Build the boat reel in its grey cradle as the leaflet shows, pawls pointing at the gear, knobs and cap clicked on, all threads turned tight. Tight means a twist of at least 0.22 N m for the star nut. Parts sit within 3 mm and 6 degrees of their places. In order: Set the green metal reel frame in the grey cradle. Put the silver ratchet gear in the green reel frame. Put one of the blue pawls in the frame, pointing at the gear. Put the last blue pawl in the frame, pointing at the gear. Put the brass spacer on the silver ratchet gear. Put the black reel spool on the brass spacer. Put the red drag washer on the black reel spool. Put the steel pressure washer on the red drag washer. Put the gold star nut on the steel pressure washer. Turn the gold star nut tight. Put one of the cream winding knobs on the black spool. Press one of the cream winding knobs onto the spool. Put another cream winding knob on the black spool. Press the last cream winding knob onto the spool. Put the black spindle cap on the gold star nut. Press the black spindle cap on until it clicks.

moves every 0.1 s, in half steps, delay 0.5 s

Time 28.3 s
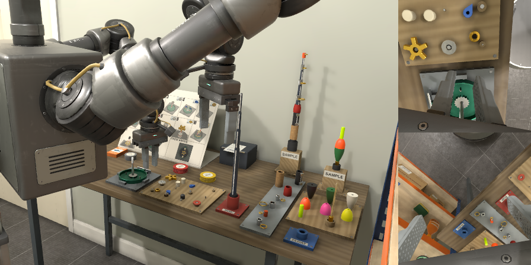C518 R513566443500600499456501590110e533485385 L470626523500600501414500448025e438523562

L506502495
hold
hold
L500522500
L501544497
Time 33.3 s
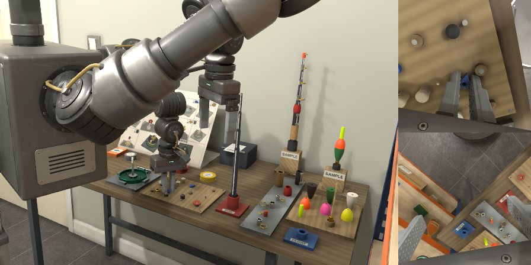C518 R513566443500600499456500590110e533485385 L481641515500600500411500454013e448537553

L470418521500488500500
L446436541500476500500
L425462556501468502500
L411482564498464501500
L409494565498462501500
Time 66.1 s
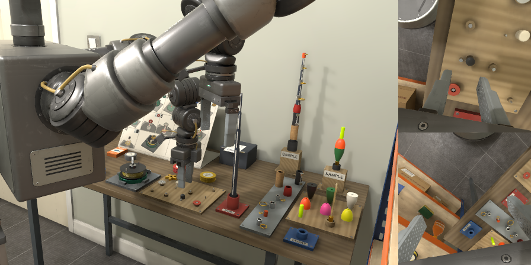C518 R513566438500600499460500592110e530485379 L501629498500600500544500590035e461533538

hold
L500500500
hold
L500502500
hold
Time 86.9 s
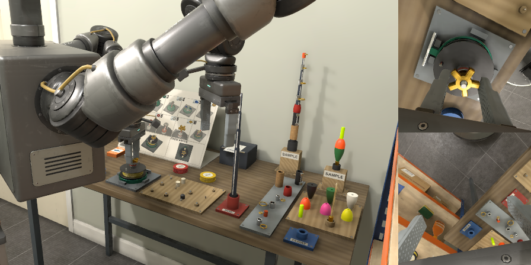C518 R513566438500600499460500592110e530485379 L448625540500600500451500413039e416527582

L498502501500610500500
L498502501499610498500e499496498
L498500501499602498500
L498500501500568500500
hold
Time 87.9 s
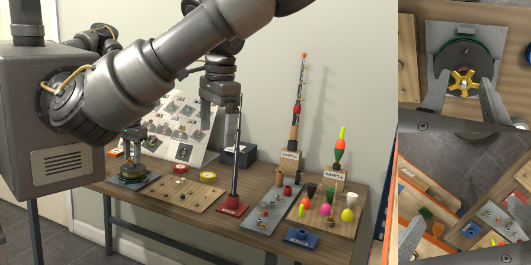C518 R513566438500600499460500592110e530485379 L448625540499600500425500566039e416526582

hold
L500500500500476500500
L500500500500432500500
L500500500500400500500
L501500502500388500500e500502500
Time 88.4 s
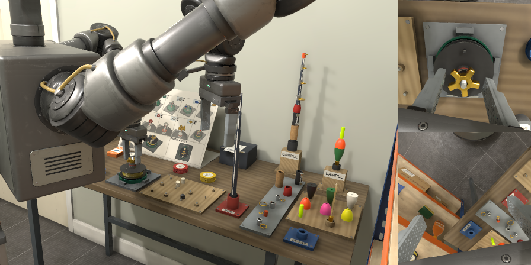C518 R513566438500600499460500592110e530485379 L448625540500600500425500566050e415526582

L501500502500386500500
L501500502498386501500
L500500500498388501500e498500501
L500500500500386500500
L500500500500386500500
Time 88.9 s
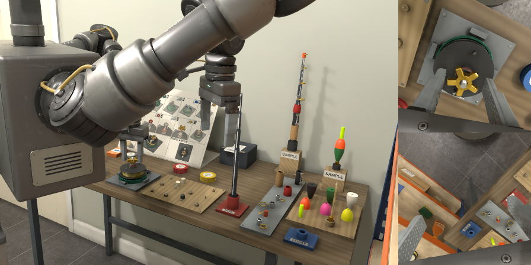C518 R513566438500600499460500592110e530485379 L448625540500600500400500501050e415527582

L500500500500386500500
L500500500500386500500e502498499
L499500498500388500500
L499498498498388501500
L500498500498386501500
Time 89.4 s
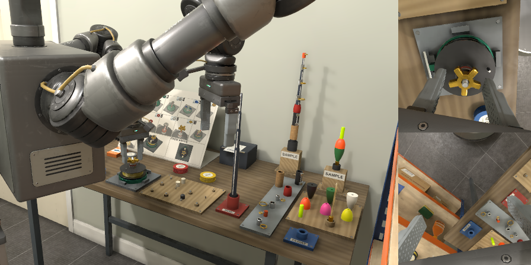C518 R513566438500600499460500592110e530485379 L448625540500600500438500422050e415528583

L498500501500386500500e500500500
L500502500500386500500
L499500498500386500500
L499500498498386501500
L499500498498386501500e503498496
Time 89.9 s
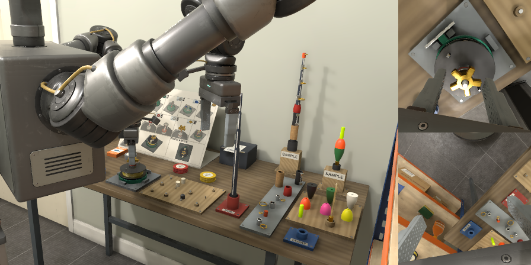C518 R513566438500600499460500592110e530485379 L448625540500600500542500409050e414528583

L500500500500386500500
L500498500500388500500
L501500497498386501500
L501500497498386501500
L500500500501386502500e504500500
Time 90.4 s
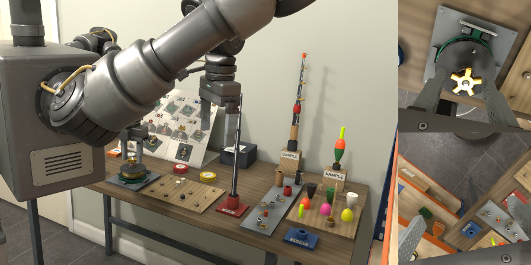C518 R513566438500600499460500592110e530485379 L448625540500600500599500487050e414529583

L500500500500386500500
L502500499500386500500
L500500500498388501500e498498501
L500500500498388501500
L500500500500410500500
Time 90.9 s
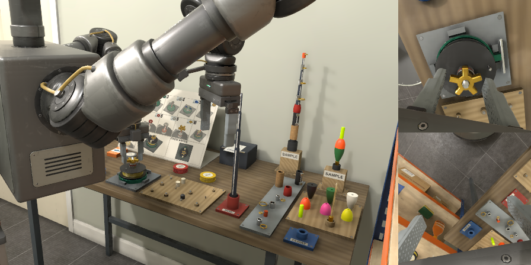C518 R513566438500600499460500592110e530485379 L448625540500600500571500570050e415530583

L500500500500454500500
L500500500500486500500
L500500500
hold
L500500500500500500460
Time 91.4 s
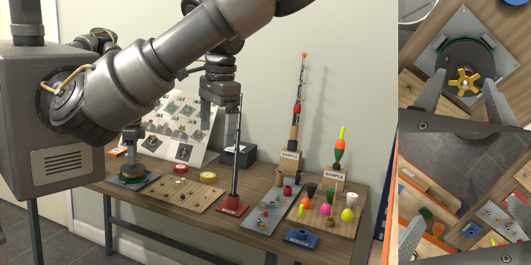C518 R513566438500600499460500592110e530485379 L448625540500600500480500598050e415530583

L500500500500500500460
L500500500500500500460
L500498500500502500490
L500498500500502500490
L500498500500500500490
hold
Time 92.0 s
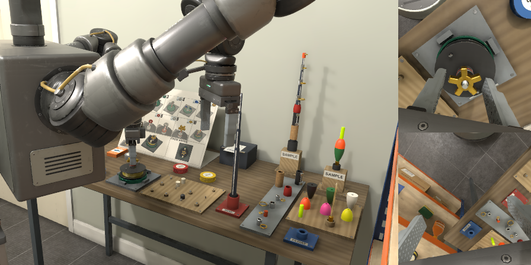C518 R513566438500600499460500592110e530485379 L448625540500600500477500597042e415530583

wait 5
L499498498
hold
hold
hold
L500498500500546500500
L500498500500590500500e503494496
L500498500500612500500
L500498500502614499500
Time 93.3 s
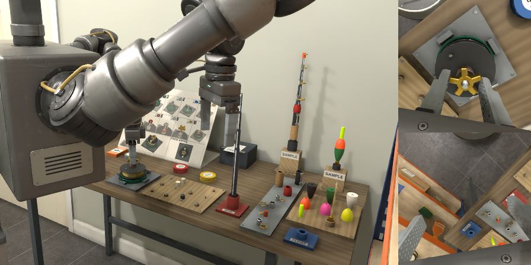C518 R513566438500600499460500592110e530485379 L448625540500600500478500597039e415530583

L500498500502614499500
L500498500500614500500e500494500
L500498500500612500500
L500498500501612497500
L500498500501614497500e496494502
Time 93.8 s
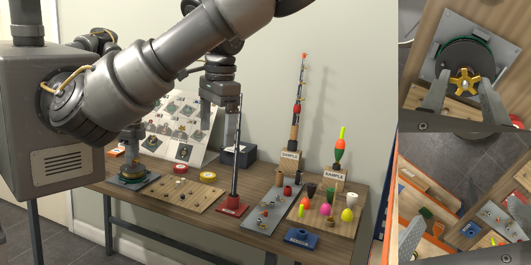C518 R513566438500600499460500592110e530485379 L448625540500600500546500589039e415530583

L500498500500614500500
L500498500500614500500
L500498500502614499500e500496500
L500498500501614497500
L500498500499616498500
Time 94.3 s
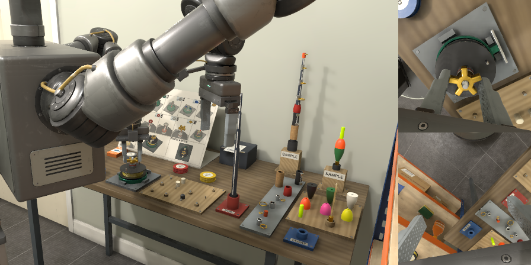C518 R513566438500600499460500592110e530485379 L448625540500600500600500508039e415529583

L500498500499614498500e497494499
L502498499500614500500
L502498499500614500500
L502498499499614498500
L500498500499612498500e499494498
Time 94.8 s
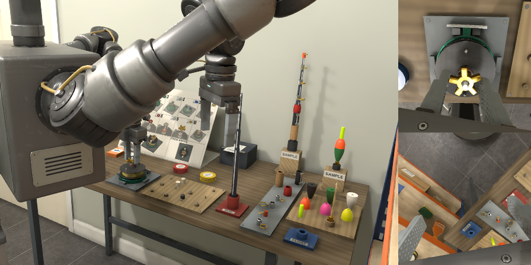C518 R513566438500600499460500592110e530485379 L448625540500600500551500414039e415529583

L500498500499612498500
L500498500500614500500
L502498499500614500500
L502500499500614500500e502494499
L499498498499614498500
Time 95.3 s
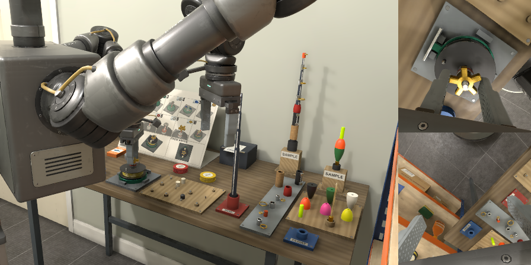C518 R513566438500600499460500592110e530485379 L448625540500600500464500407039e415528582

L499498498499614498500
L499498498500614500500e502496499
L500498500500614500500
L500498500500606500500
L500498500500570500500
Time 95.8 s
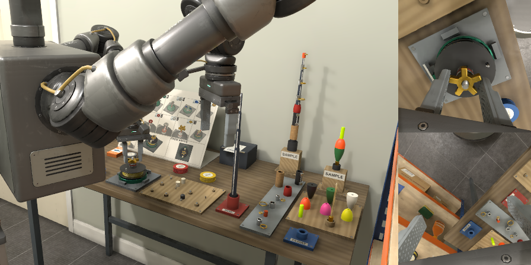C518 R513566438500600499460500592110e530485379 L448626540500600500400500491039e416527582

hold
hold
hold
L499498498500500500511
hold
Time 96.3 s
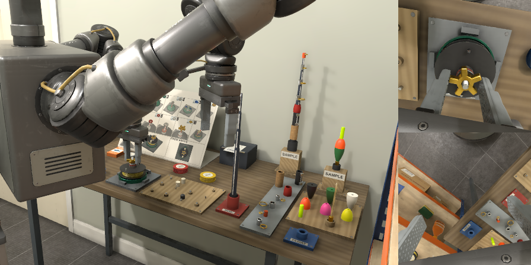C518 R513566438500600499460500592110e530485379 L448626540500600500424500564039e416527582

hold
L500500500
L500500500500476500500e500494500
L500500500500434500500
L500500500500400500500
L497500499500388500500
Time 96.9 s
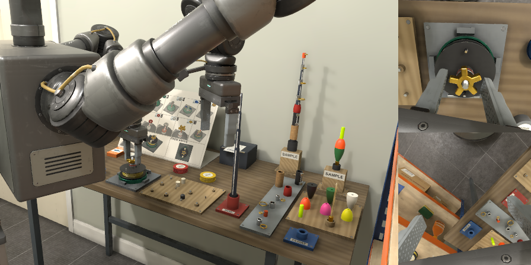C518 R513566438500600499460500592110e530485379 L448625540500600500425500566050e416527582

L498500501500386500500e500500500
L500500500500386500500
L502500499500386500500
L499500498498386501500e501502497
L499500498498386501500
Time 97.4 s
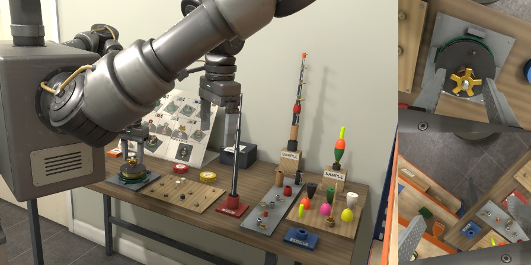C518 R513566438500600499460500592110e530485379 L448625540500600500401500512050e416527582

L500500500500388500500
L500498500500386500500
L500500500500386500500e500500500
L500500500500386500500
L500500500500386500500
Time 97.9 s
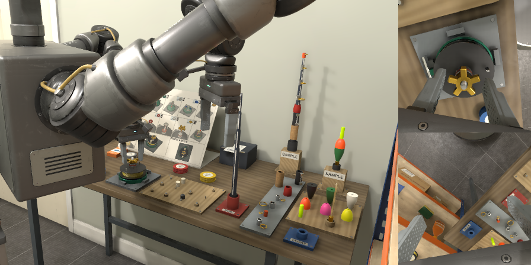C518 R513566438500600499460500592110e530485379 L448626539500600500437499423050e416527582

L500500500500386500500
L499500503500386500500e500500500
L501500502500384500500
L500500500498386501500
L500500500498388501500e498502501
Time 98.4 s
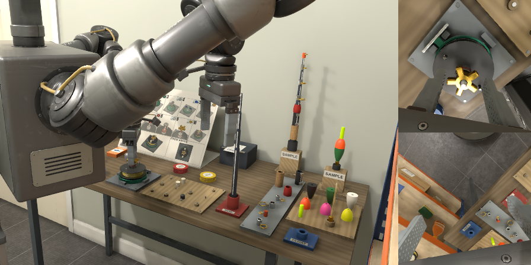C518 R513566438500600499460500592110e530485379 L448625540500600500522500402050e415528582

L500498500500386500500
L500498500500386500500
L500500500498386501500
L501500502498386501500e501500497
L498500501500388500500
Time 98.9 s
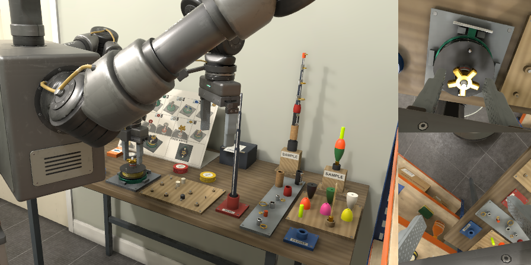C518 R513566438500600499460500592110e530485379 L448626540500600500594500467050e415529583

L498500501500386500500
L498500501498386501500
L500500500498386501500e500500500
L500500500500388500500
L500500500500412500500
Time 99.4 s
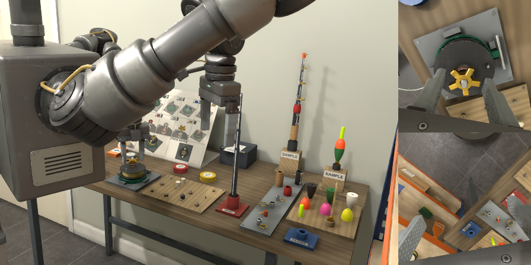C518 R513566438500600499460500592110e530485379 L448625540500600500572500570050e415529583

L499500498500452500500
hold
hold
hold
L500500500500502500460
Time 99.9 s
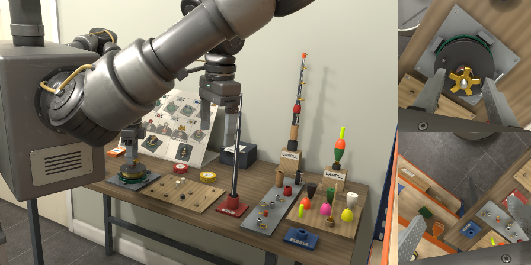C518 R513566438500600499460500592110e530485379 L448625540500600500485500599050e414530583

L500500500500500500460
L498500501500500500460
L500500500500500500460
hold
L500500500
hold
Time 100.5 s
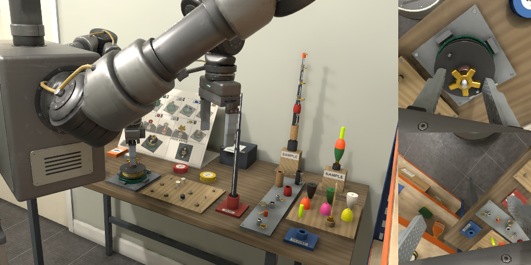C518 R513566438500600499460500592110e530485379 L448625540500600500479500598048e414530583

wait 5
L500502500
hold
hold
L500502500500544500500
L500502500500590500500e500496500
L500502500500612500500
L500502500500614500500
L500502500500616500500e504496495
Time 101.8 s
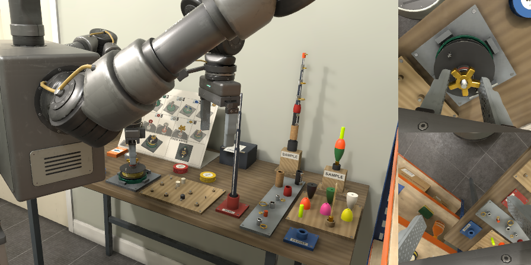C518 R513566438500600500460500592110e530485379 L448625540500600500480500598039e414530583

L500502500502614499500
L500502500502614499500
L500502500502614499500
L500502500502616499500e505494497
L500502500502614499500
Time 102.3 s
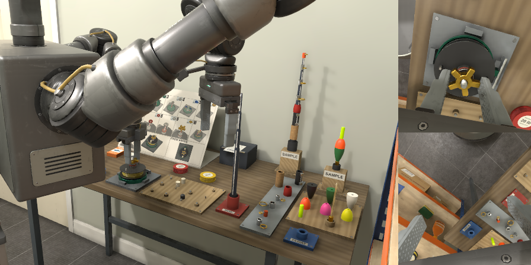C518 R513566438500600499460500592110e530485379 L448626540500600500571500571039e415530583

L500502500502614499500
L500502500501614497500
L500502500501614497500e500498500
L500502500501614497500
L500502500499614498500
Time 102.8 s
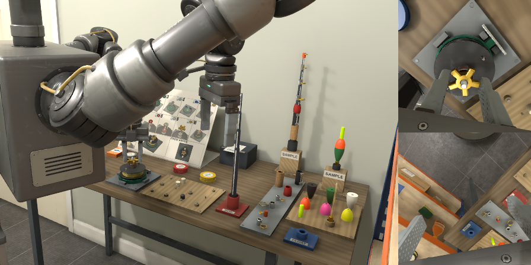C518 R513566438500600500460500592110e530485379 L448626540499600500598501478039e415529582

L500502500499612498500e496500502
L500502500499612498500
L500502500499614498500
L500502500499614498500e499496498
L500502500499614498500
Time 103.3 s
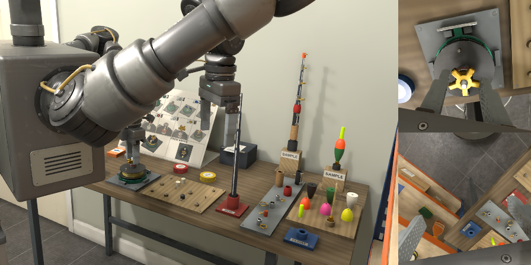C518 R513566438500600500460500592110e530485379 L448626540499600500533500406039e416528582

L500502500499614498500
L500502500499612498500
L500502500499614498500e496498502
L500502500500614500500
L500502500500614500500
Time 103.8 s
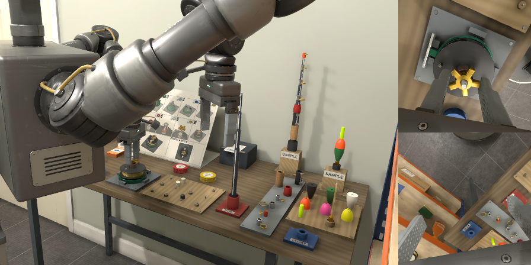C518 R513566438500600499460500592110e530485379 L448626540500600500446500416039e416527582

L501502502499614498500e499498498
L501502502499612498500
L501502502500606500500
L500502500500570500500
L500502500499528498500
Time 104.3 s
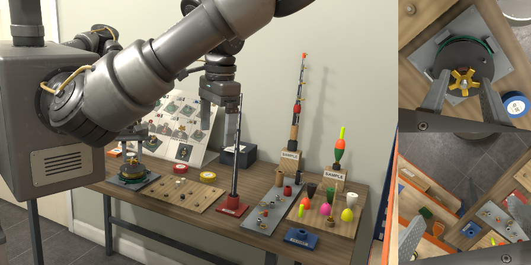C518 R513566438500600500460500592110e530485379 L448626540500600500400500501039e416527582

hold
hold
L500502500500498500511
hold
hold
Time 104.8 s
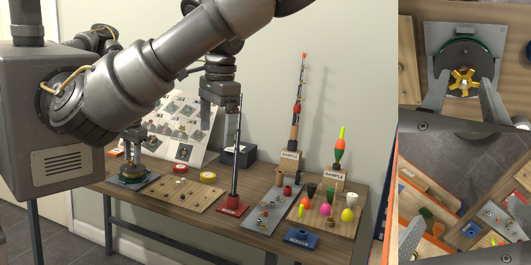C518 R513566438500600499460500592110e530485379 L448626540500600500425500566039e416526582

L500500500499500498500
L500498500499494498500
L500498500500456500500
L499500498500416500500
L499500498500396500500e502500499
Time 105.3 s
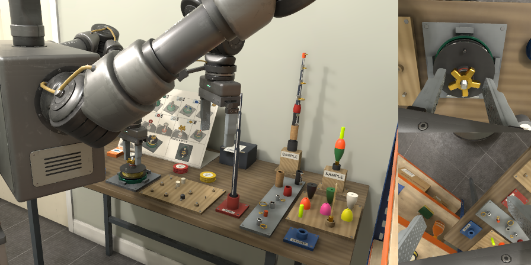C518 R513566438500600499460500592110e530485379 L448626540499600500425499566050e416527582

L500500500500392500500
L500500500500392500500
L499500498500390500500e502502499
L500500500500392500500
L502500499498392501500
